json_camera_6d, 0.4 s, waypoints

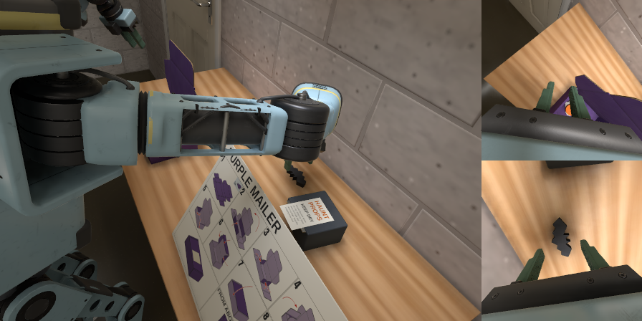R 176 7 931, -6 73 68, -90 25 -35, 70. L -350 -395 1039, 28 44 85, 88 25 -41, 30. Base. Camera 677, 6 -74 -67
{"right": {"position": [0.176, 0.007, 0.931], "rotation": [0.425, 0.632, -0.648, -0.903, 0.251, -0.348], "gripper": 0.070}, "left": {"position": [-0.350, -0.395, 1.039], "rotation": [0.392, -0.865, 0.313, 0.876, 0.247, -0.414], "gripper": 0.030}, "base": [0.000, 0.000, 0.000]}

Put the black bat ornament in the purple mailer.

{"right": {"position": [0.175, 0.039, 0.958], "rotation": [0.417, 0.633, -0.652, -0.907, 0.244, -0.343], "gripper": 0.070}, "left": {"position": [-0.350, -0.395, 1.039], "rotation": [0.392, -0.865, 0.314, 0.876, 0.247, -0.414], "gripper": 0.030}, "base": [0.000, 0.000, 0.000]}
